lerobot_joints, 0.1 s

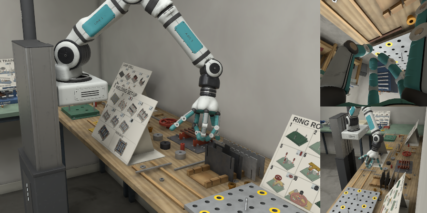R joints 43 41 99 -31 48 69, 388 -438 195, -30 -24 -92, 4 -97 24, 18, tips 0 -17 146, 105 -34 136, 10 14 146, -10 14 146, -113 -37 129. Torso joints 865. Base. Camera -383 -1405 654, 50 82 -27, 85 -52 1
{"j1.pos": 43.1, "j2.pos": 41.1, "j3.pos": 98.9, "j4.pos": -31.0, "j5.pos": 47.9, "j6.pos": 69.5, "grip.pos": 11, "thumb_x.pos": 0.0, "thumb_y.pos": -16.7, "thumb_z.pos": 146.2, "index_x.pos": 105.3, "index_y.pos": -34.2, "index_z.pos": 135.8, "middle_x.pos": 9.8, "middle_y.pos": 13.7, "middle_z.pos": 146.2, "ring_x.pos": -10.3, "ring_y.pos": 13.6, "ring_z.pos": 146.5, "little_x.pos": -112.8, "little_y.pos": -36.6, "little_z.pos": 129.0, "t1.pos": 864.8, "forward.pos": 0.0, "left.pos": 0.0, "turn_left.pos": 0.0}

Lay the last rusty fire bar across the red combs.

{"j1.pos": 46.7, "j2.pos": 44.9, "j3.pos": 93.0, "j4.pos": -31.0, "j5.pos": 52.4, "j6.pos": 73.5, "grip.pos": 11, "thumb_x.pos": 0.0, "thumb_y.pos": -16.8, "thumb_z.pos": 146.2, "index_x.pos": 108.9, "index_y.pos": -35.3, "index_z.pos": 132.2, "middle_x.pos": 9.8, "middle_y.pos": 13.8, "middle_z.pos": 146.2, "ring_x.pos": -11.0, "ring_y.pos": 14.3, "ring_z.pos": 146.1, "little_x.pos": -112.0, "little_y.pos": -36.1, "little_z.pos": 129.6, "t1.pos": 864.8, "forward.pos": 0.0, "left.pos": 0.2, "turn_left.pos": 0.0}
